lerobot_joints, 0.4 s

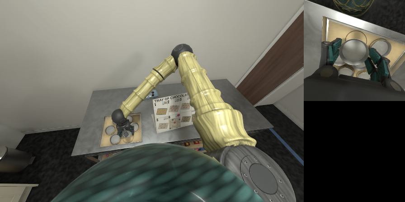R joints 96 19 56 125 75 61 -59, 475 46 892, 0 0 -100, 21 98 0, 77. Torso joints 782. Base. Head -20 50. Camera 122 -25 1626, 60 -22 -77, -34 -94 0
{"j1.pos": 96.3, "j2.pos": 18.8, "j3.pos": 56.3, "j4.pos": 125.2, "j5.pos": 75.5, "j6.pos": 60.7, "j7.pos": -59.3, "grip.pos": 69, "t1.pos": 781.7, "forward.pos": 0.0, "left.pos": 0.0, "turn_left.pos": 0.0, "pan.pos": -20.0, "tilt.pos": 50.0}

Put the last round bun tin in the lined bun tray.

{"j1.pos": 95.5, "j2.pos": 18.6, "j3.pos": 56.1, "j4.pos": 125.1, "j5.pos": 74.6, "j6.pos": 60.5, "j7.pos": -58.7, "grip.pos": 65, "t1.pos": 782.3, "forward.pos": -0.1, "left.pos": 0.0, "turn_left.pos": 0.0, "pan.pos": -19.9, "tilt.pos": 49.9}
